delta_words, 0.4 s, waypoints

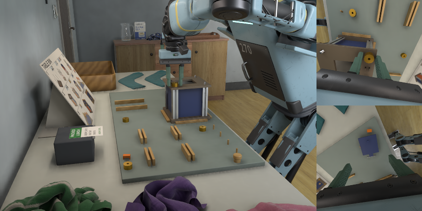R 71 252 1467, -1 100 -1, 99 1 -11, 98. L 55 279 1080, 0 100 0, -100 0 -8, 33. Base. Camera 449, -1 32 95, 100 2 0

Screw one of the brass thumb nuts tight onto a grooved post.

R right 0 L right 0 tipaway 0 close 17 B500500500
